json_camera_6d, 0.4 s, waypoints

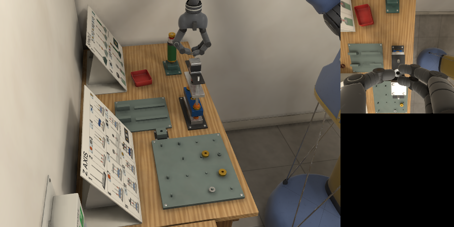R 86 -241 1405, 0 77 64, 100 -6 7, 4, tips 0 -16 159, 15 11 161, -15 11 161. Base. Camera 976, 0 -77 -64
{"arm": {"position": [0.086, -0.241, 1.405], "rotation": [-0.092, -0.633, 0.769, 0.996, -0.060, 0.070], "gripper": 0.004, "thumb": [0.000, -0.016, 0.159], "index": [0.015, 0.011, 0.161], "middle": [-0.015, 0.011, 0.161]}, "base": [0.000, 0.000, 0.000]}

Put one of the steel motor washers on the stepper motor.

{"arm": {"position": [0.086, -0.234, 1.429], "rotation": [-0.093, -0.633, 0.769, 0.996, -0.070, 0.062], "gripper": 0.000, "thumb": [0.000, -0.012, 0.157], "index": [0.015, 0.008, 0.159], "middle": [-0.015, 0.007, 0.159]}, "base": [0.000, 0.000, 0.000]}
